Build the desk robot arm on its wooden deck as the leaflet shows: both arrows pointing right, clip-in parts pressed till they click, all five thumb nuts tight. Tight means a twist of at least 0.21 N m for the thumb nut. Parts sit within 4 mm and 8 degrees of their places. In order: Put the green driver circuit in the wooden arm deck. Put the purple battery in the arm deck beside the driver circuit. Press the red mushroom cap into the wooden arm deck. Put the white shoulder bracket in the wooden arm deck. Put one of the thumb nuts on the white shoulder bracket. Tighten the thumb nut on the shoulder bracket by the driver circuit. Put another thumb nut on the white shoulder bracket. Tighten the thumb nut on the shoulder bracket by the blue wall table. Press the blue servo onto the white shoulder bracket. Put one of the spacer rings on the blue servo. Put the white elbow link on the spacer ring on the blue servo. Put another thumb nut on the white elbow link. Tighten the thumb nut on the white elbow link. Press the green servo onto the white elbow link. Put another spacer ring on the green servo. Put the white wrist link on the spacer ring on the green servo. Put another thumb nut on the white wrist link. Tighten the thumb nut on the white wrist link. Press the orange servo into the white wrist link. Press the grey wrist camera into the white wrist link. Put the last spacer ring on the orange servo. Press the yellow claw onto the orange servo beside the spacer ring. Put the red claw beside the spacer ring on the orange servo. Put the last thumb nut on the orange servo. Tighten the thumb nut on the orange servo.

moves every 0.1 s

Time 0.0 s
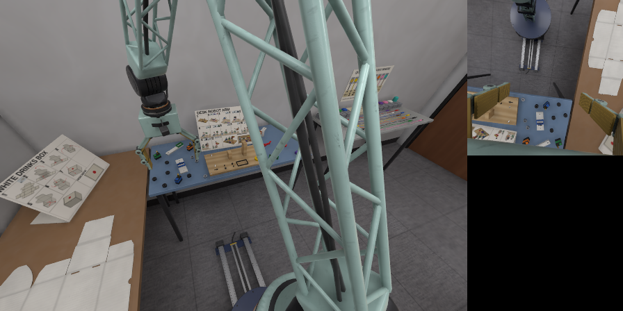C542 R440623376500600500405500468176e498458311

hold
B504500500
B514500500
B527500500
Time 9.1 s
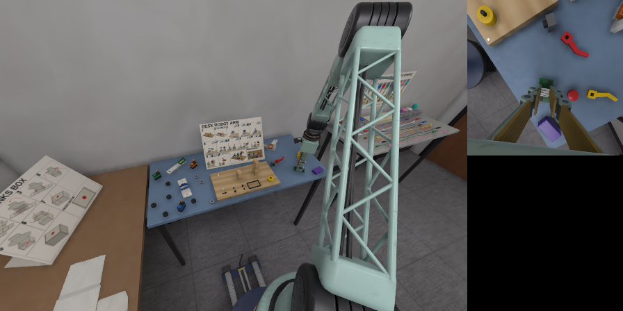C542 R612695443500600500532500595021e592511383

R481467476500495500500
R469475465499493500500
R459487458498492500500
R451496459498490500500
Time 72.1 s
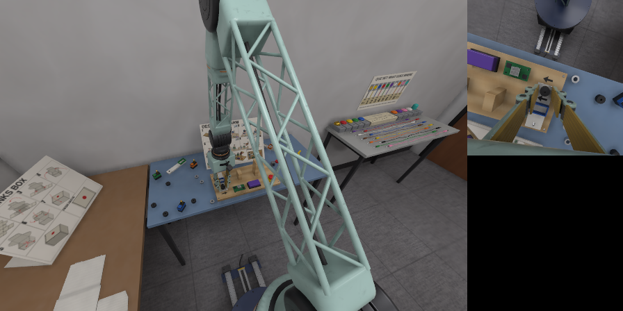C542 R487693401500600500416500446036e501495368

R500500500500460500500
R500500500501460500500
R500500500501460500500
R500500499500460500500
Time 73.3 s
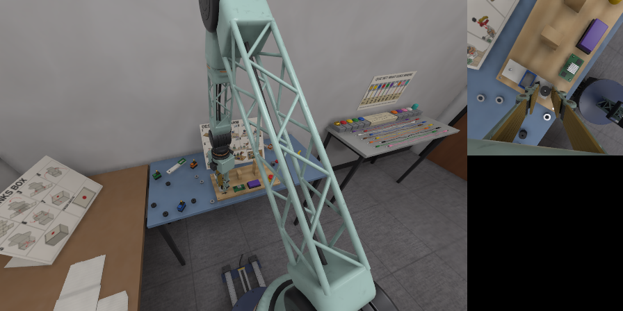C542 R487693401500600500573500431036e501495368

R500500500501460500500
R500500500500460500500
R500500500500460500500
R500500500500460500500
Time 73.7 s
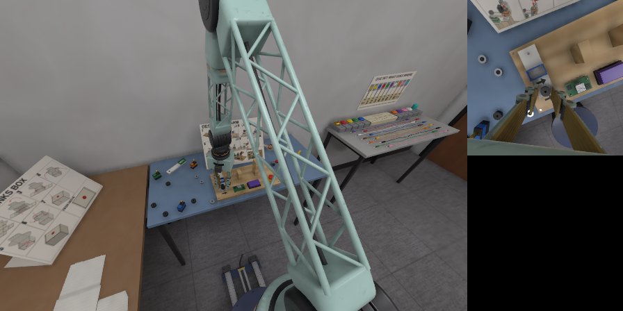C542 R487693401500600500599500484036e501495368

R500500500500463500464
R500500500500477500500
hold
R500500500
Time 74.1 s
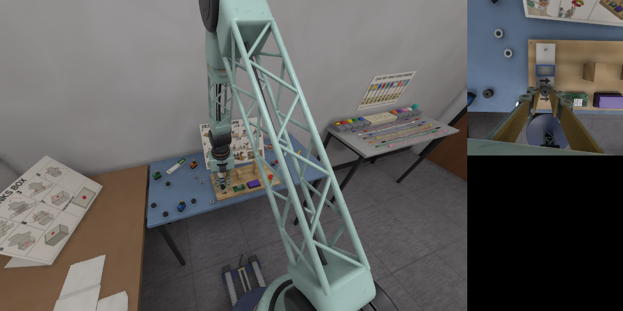C542 R487693401500600500598500521027e501495368

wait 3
R500500500500500500500
hold
hold
R499500500500517500500
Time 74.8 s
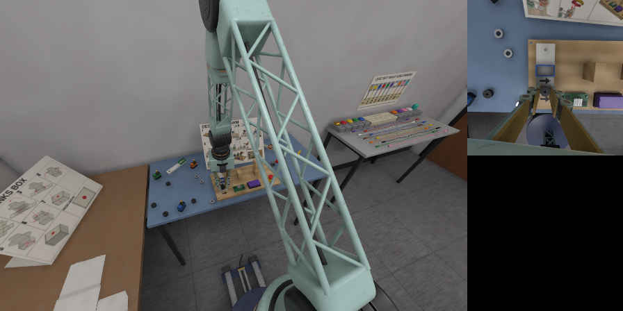C542 R487693401500600500598500518026e501495368

R499500500500534500500
R500500500500541500500
R500500500500541500500
R500500500500541500500
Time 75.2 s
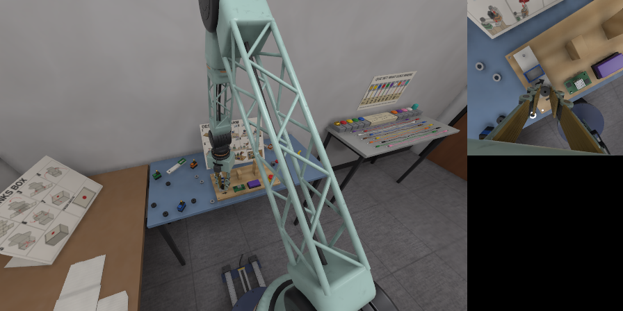C542 R487693401500600500591500459026e501495368

R500500500500540500500
R500500500500540500500
R500500500500540500500
R500500500500540500500
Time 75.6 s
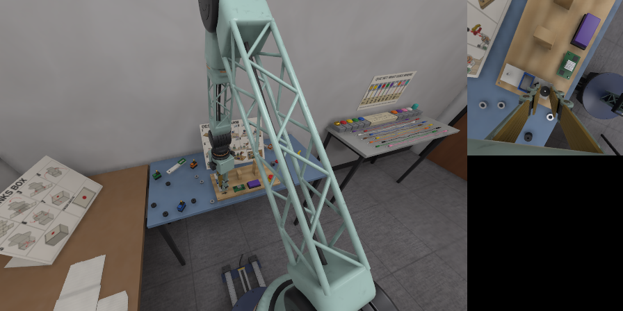C542 R487693401501600500552500415026e501495368

R500500500500540500500
R500500500499541501500
R500500500500541500500
R500500500500540499500
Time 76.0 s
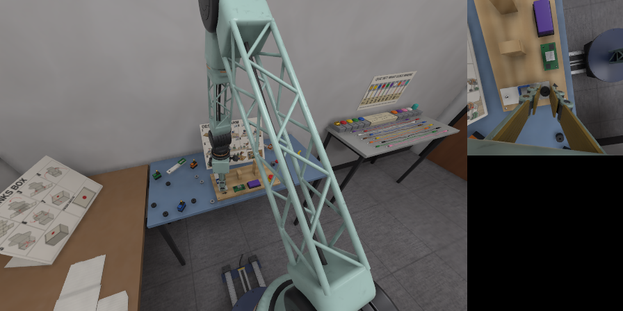C542 R487693401501600501494501400026e501495368

R499500500500540500500
R499500500500541502500
R500500500500541500500
R500500500499540500500
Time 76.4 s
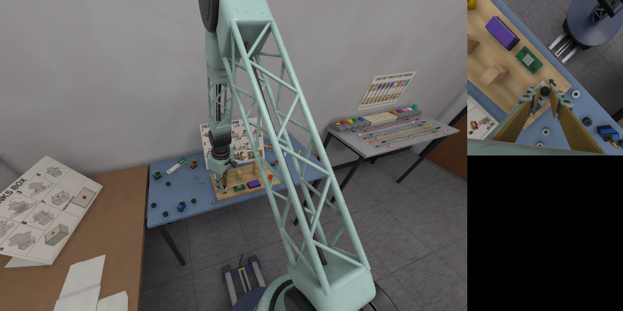C542 R487693401500600500439500421026e501495368

R500500500500540500500
R500500500500540500500
R499500500500540500500
R500500500500541500500
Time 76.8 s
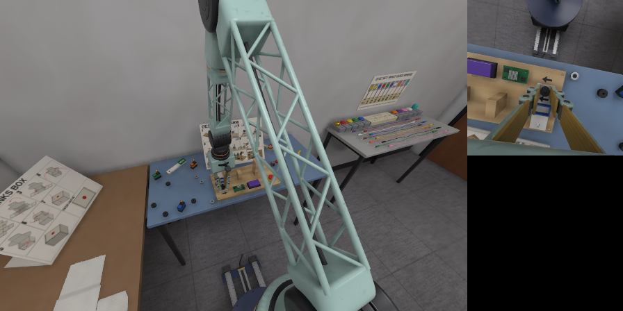C542 R487693401500600500405500470026e501496368

R500500500500540500500
R500500500500540501500
R500500500500540500500
R500500500500540501500
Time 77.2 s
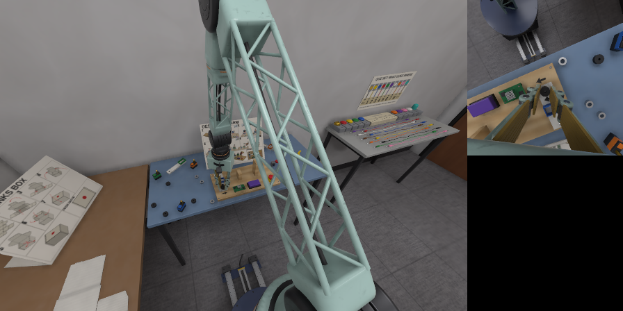C542 R487693400500600500404500529026e501496368

R500500500500541500500
R500500500500540500500
R499500500500540501500
R500500500500541500500
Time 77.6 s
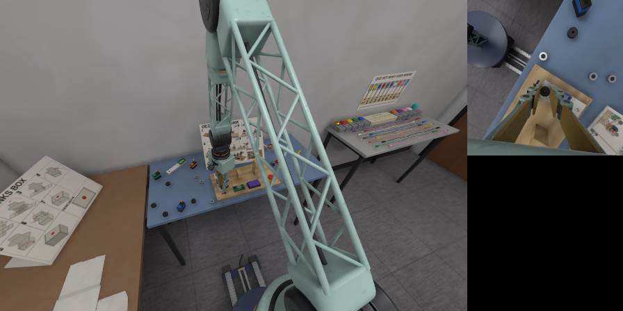C542 R487693401500600500438500579026e501496368

R500500500500540499500
R500500500499540502500
R499500500500541501500
R500500500501540498500
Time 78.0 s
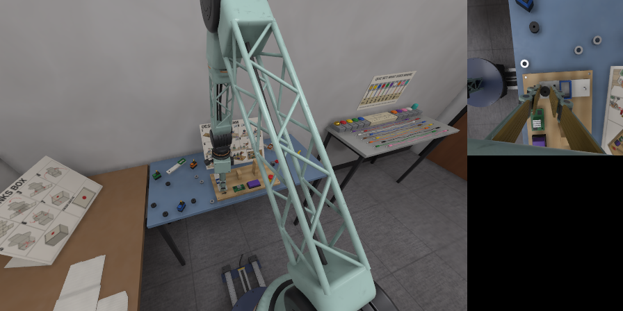C542 R487693401501600500495500600026e502496369

R500500500500539498500
R499500500500541503500
R499500500501541502500
R500500500501540498500
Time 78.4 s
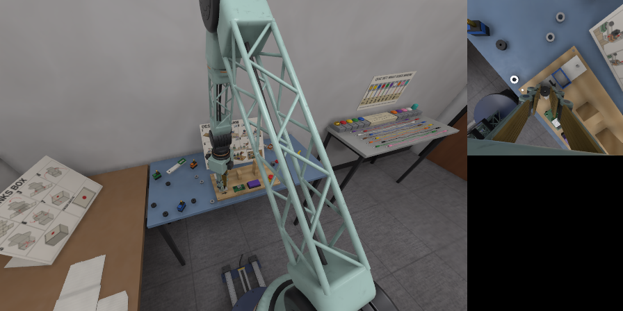C542 R487693401501600500552500585026e502496368

R500500500500539499500
R499500500500537502510
R499500500500524500500
R500500500
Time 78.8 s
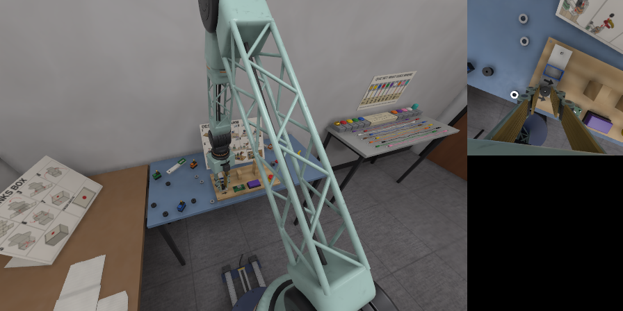C542 R487693401500600500583500556036e501496368

R500500499500501500500
hold
R500500500
hold
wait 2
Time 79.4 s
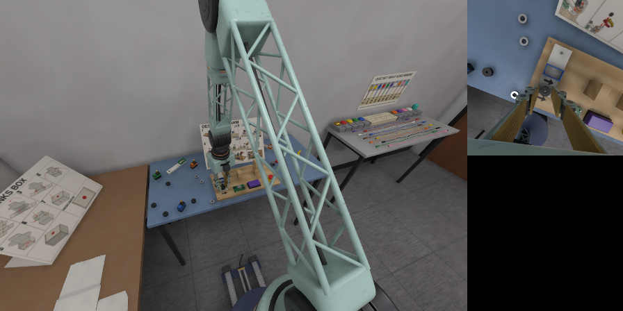C542 R487693401500600500583500556036e501496368

R500500500500483500500
R500500500500465500500
R500500500500458500500
R500500500500458500500
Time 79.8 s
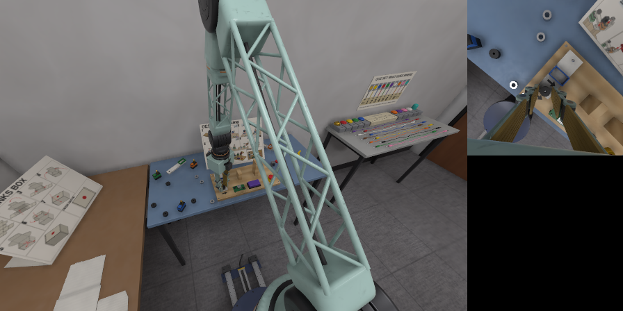C542 R487693401500600500554500584036e501496368

R500500500500459500500
R500500500500459500500
R500500500500459500500
R500500500500459500500
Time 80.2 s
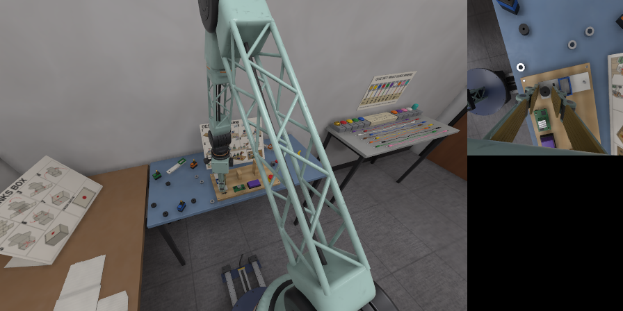C542 R487693401500600500496500600036e501496368

R500500500500459500500
R500500500500459500500
R500500500500459500500
R500500500500459500500
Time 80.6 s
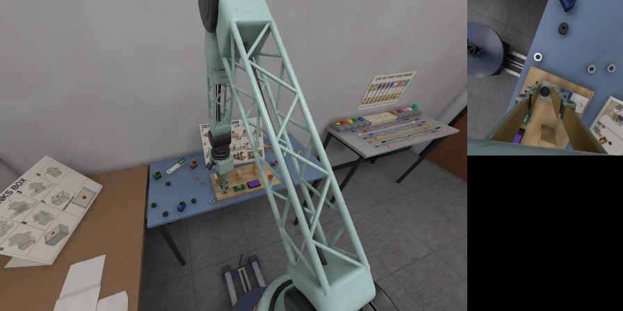C542 R487693401500600500439500579036e501496368

R500500500500459500500
R500500500500459500500
R500500500500458500500
R500500500500459500500
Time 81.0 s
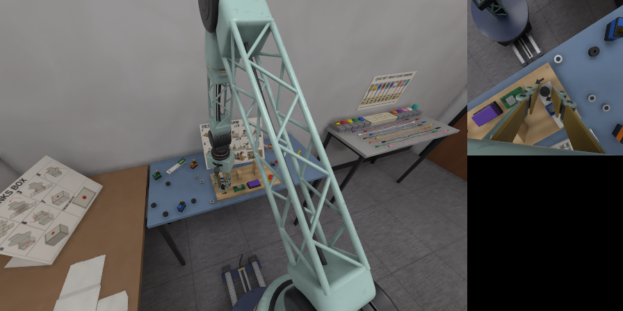C542 R487693401500600500404500528036e501496368

R500500500500464500464
R500500500500479500500
hold
hold
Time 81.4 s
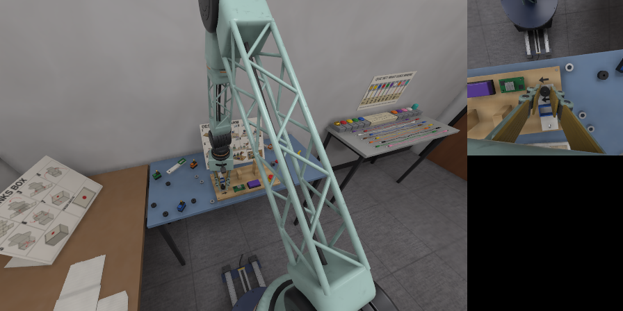C542 R487693400500600500400500494026e501496368

hold
hold
hold
hold
R500500500500517500500
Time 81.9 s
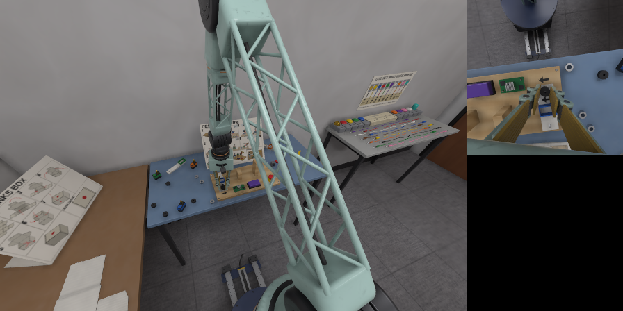C542 R487693400500600500400500495026e501496368

R500500500500534500500
R500500500500541500500
R500500500500541500500
R500500500500541500500
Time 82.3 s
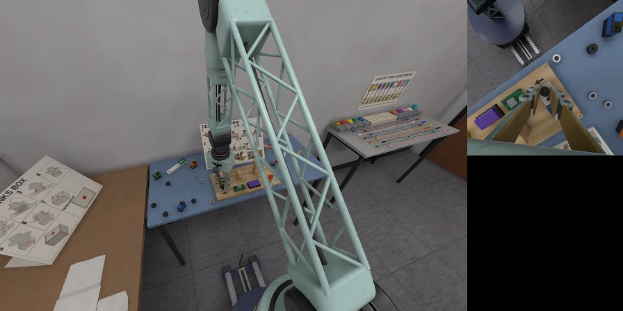C542 R487693400500600500412500548026e501496368

R500500500500541500500
R500500500500541500500
R500500500500541500500
R500500500500541500500
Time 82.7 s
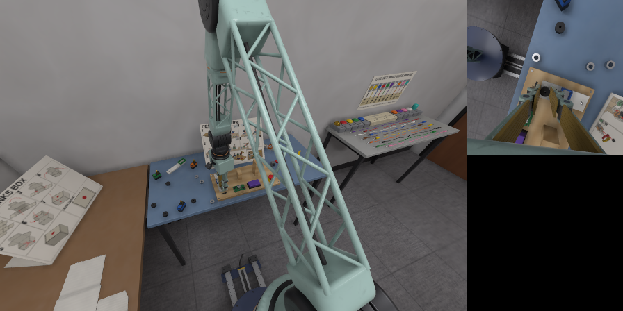C542 R487693400500600500456500590026e501496368

R500500500500536500500
R500500500500531501500
R500500500500528500500
R500500500500527500500
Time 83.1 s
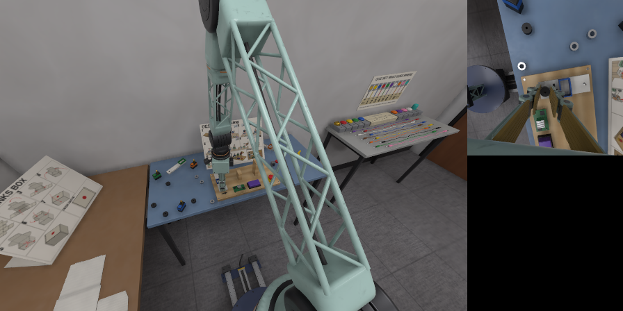C542 R487693401500600500504500600026e501496368

R500500500500527500500
R500500500500527500500
R500500500500519500500
hold
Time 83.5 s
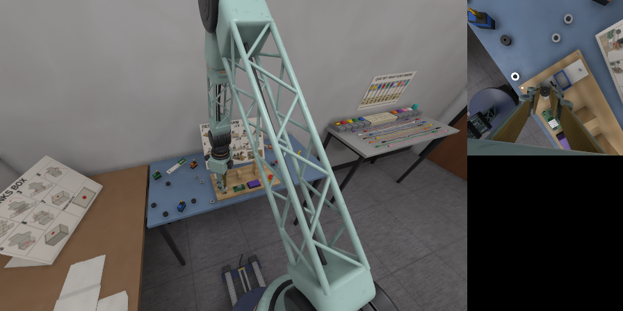C542 R487693401500600500537500593026e501496368

hold
R500500500500513500500
R500500500500523500500
R500500500500518500500
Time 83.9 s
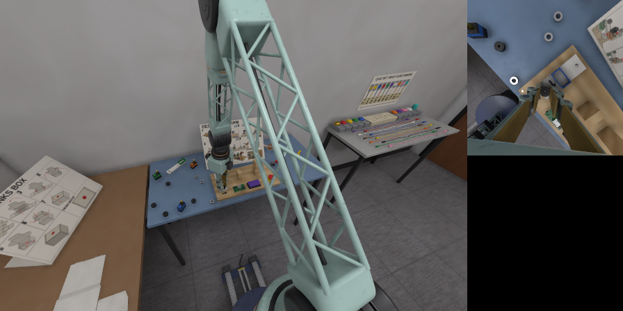C542 R487693401500600500552500585026e501496368

hold
hold
R500500500500501500510
R500500500500501500509
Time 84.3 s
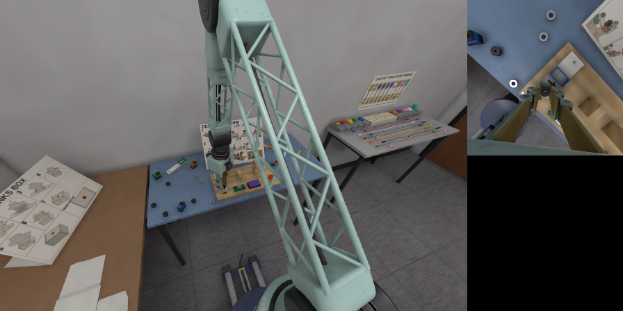C542 R487693401500600500556500583026e501496368

hold
hold
hold
hold
R500491499
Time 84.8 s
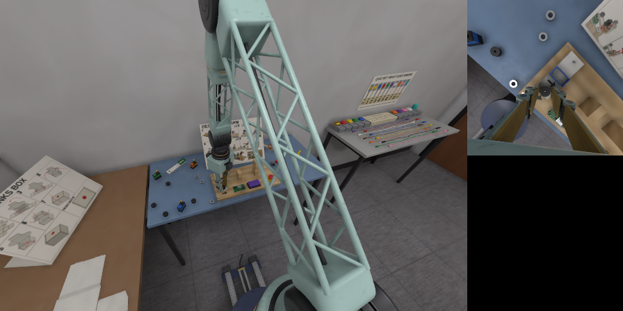C542 R487693401500600500557500582035e501496368

R496482498500498500512
R483477491500488500500
R469480484500477500500
R460485479500467500500
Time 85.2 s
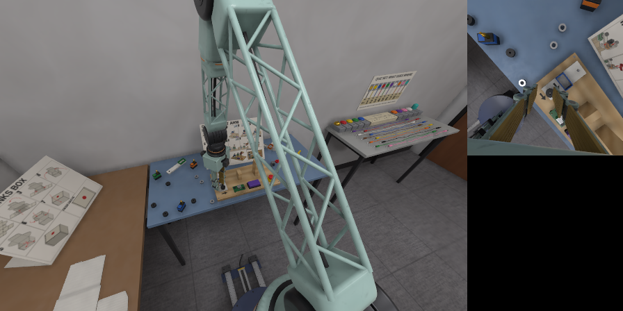C542 R480685397500600501542500591047e498489360

R458489478499461500500
R458494479499458500500
R459494480499457500500
R462495480499457501500
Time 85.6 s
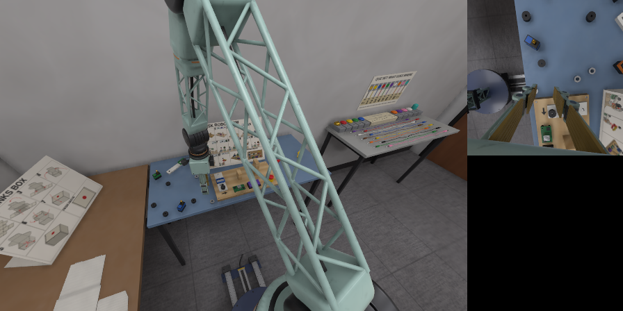C542 R463681388501600501483499599047e486487351

R464495481499457501500
R465496482499456501500
R465496482499457501500
R466496482499457501500
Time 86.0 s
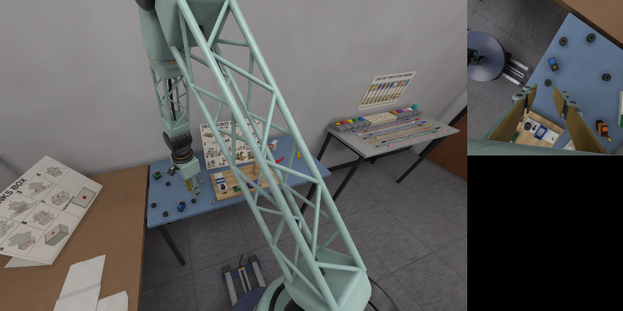C542 R448679380501600501427500568047e477486343

R466496482499457501500
R465497482499458501500
R465499482499458501500
R463502480499458501500
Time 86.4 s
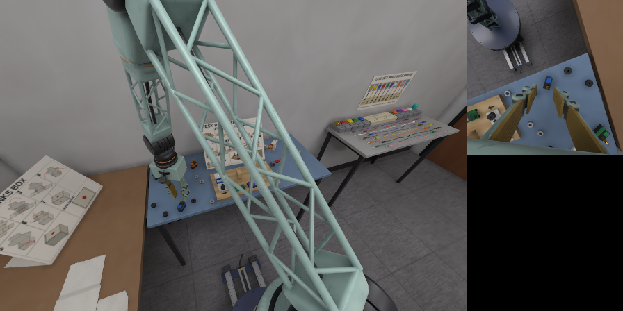C542 R433677372501600501401501511047e468486336

R461506480499458501500
R461513480499459501500
R464521481499462501500
R474530486499470502500
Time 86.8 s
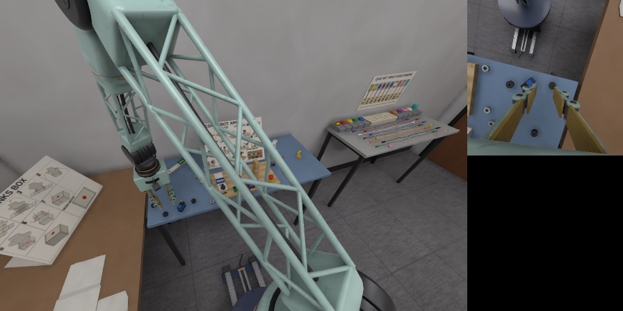C542 R417683364502600500412502452047e456492330

R485532492500479502500
R495524498500489502500
R498513499
R500505501
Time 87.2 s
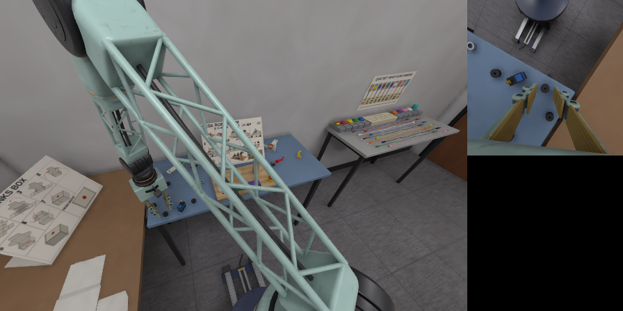C542 R413693361501600500424501435047e449500332

hold
hold
hold
hold
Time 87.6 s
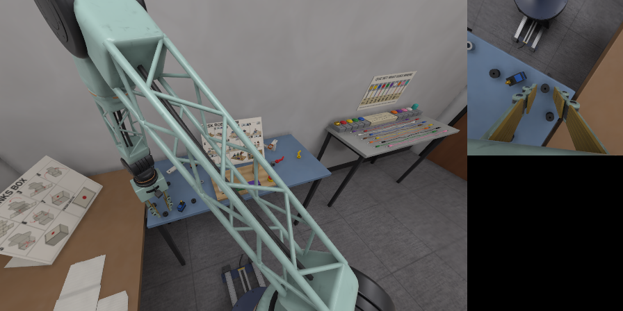C542 R413693362500600500424500436047e449500333

R501503499
R501507499
R501512499
R500514500
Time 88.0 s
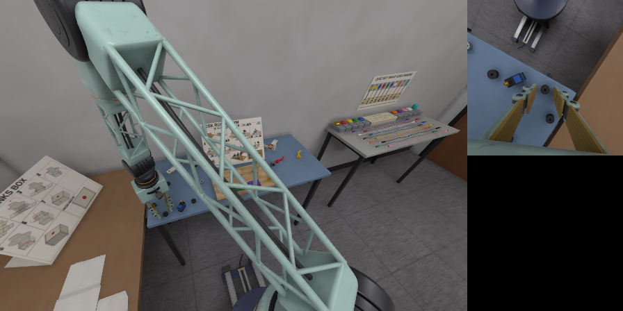C542 R413696361500600500423500436047e448502334

R500511500
R500507500
hold
hold
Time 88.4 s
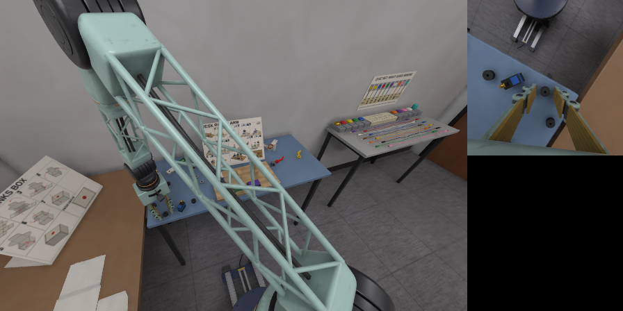C542 R413700361500600500423500436047e447505335

hold
R500500500500500500460
R500500500500500500460
R500500500500500500460
R500500500500500500460
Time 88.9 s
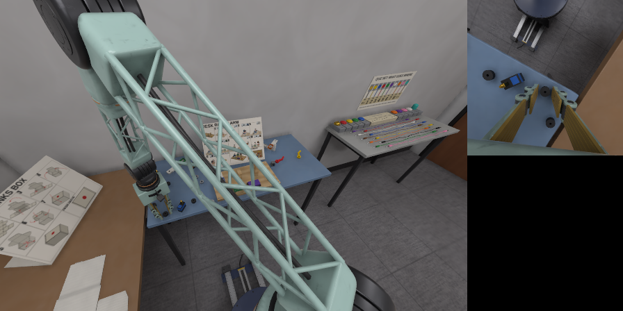C542 R413700361500600500423500436031e447505335

R500500500500500500469
hold
hold
hold
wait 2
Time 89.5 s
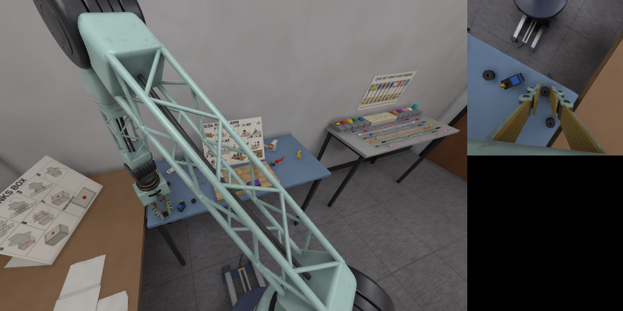C542 R413700361500600500423500436026e447505335

R501492501
R502483505500497500500
R506480517500490500500
R511483530499483500500
